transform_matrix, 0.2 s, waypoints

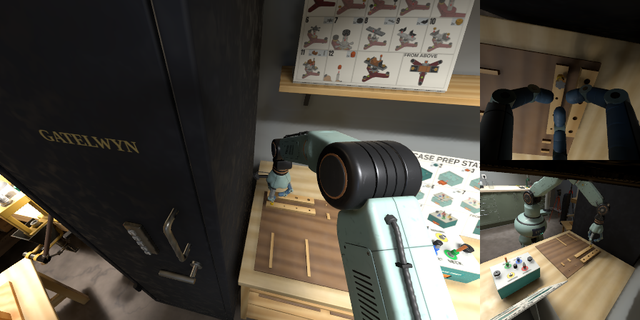R 565 173 944, -1 -1 -100, 93 -37 0, 21, tips 0 -19 133, 16 9 132, -16 9 132. Base. Camera 53 227 1567, 74 15 -65, 20 -98 0
matrix: 0.366 0.931 -0.007 0.565 0.931 -0.366 -0.010 0.173 -0.011 -0.003 -1.000 0.944; gripper: 0.021; thumb: 0.000 -0.019 0.133; index: 0.016 0.009 0.132; middle: -0.016 0.009 0.132
base: 0.000 0.000 0.000

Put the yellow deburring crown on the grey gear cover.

matrix: 0.366 0.931 -0.002 0.567 0.931 -0.366 -0.005 0.181 -0.006 0.000 -1.000 0.928; gripper: 0.020; index: 0.015 0.008 0.132
